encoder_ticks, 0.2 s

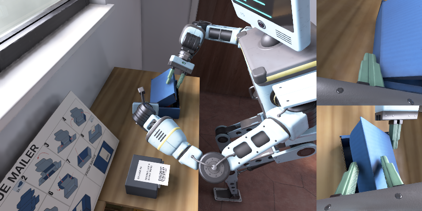R joints 113 34 -75 120 -108 66 -16, 491 -3 145, 30 56 -77, 91 7 40, 43. L joints 89 32 -55 81 104 -61 -56, 607 64 57, 8 -84 -54, -100 -8 -1, 0. Torso joints 311. Base. Camera 503 746 719, 5 -72 -70, -99 -11 4
3336,2439,1198,3409,824,2795,1870,43,3066,2411,1422,2973,3231,1352,1412,0,311,0,0,2048

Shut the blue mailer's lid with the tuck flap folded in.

3298,2456,1177,3441,759,2771,1878,42,3066,2410,1422,2973,3230,1353,1412,0,311,0,0,2048
